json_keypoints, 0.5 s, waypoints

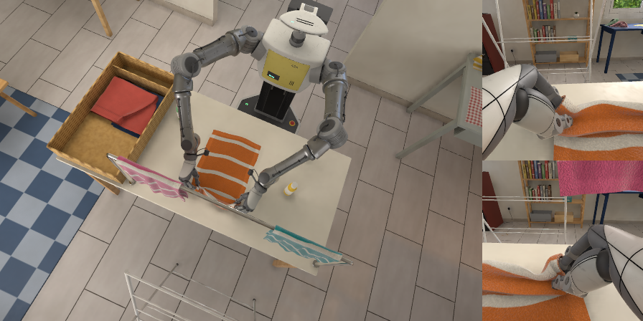R 818 -168 836, 26 54 -80, 96 -25 14, 2, tips 17 42 135, 25 60 136, 6 60 137, -11 56 131. L 820 44 835, 26 -53 -81, -96 -25 -14, 0, tips 18 -45 133, 22 -60 136, 6 -55 136, -11 -57 132. Base. Camera 1121 46 2218, -35 -5 -93, -39 92 10
{"right": {"points": [787.7, -232.0, 932.2, 808.2, -164.9, 834.2, 828.8, -170.4, 837.2], "thumb": [17.0, 41.8, 135.3], "index": [24.6, 59.6, 136.4], "middle": [6.3, 59.5, 136.6], "ring": [-11.4, 55.7, 131.4]}, "left": {"points": [789.6, 107.3, 931.9, 810.9, 41.8, 833.1, 830.0, 46.7, 836.0], "thumb": [17.6, -44.5, 133.2], "index": [21.5, -59.6, 136.4], "middle": [5.9, -55.3, 135.7], "ring": [-11.4, -57.2, 132.1]}, "base": [0.0, 0.0, 0.000]}

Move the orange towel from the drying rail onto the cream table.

{"right": {"points": [787.3, -231.6, 932.8, 799.5, -163.3, 832.9, 837.4, -173.4, 838.5], "thumb": [15.5, 33.1, 133.8], "index": [24.6, 68.5, 135.5], "middle": [6.2, 69.1, 135.1], "ring": [-11.4, 68.4, 131.3]}, "left": {"points": [788.9, 107.7, 931.9, 801.7, 40.0, 831.7, 839.2, 50.1, 837.4], "thumb": [15.5, -32.9, 134.2], "index": [24.9, -68.1, 135.2], "middle": [6.3, -69.1, 135.4], "ring": [-11.4, -68.5, 131.4]}, "base": [-0.2, 0.0, 0.000]}
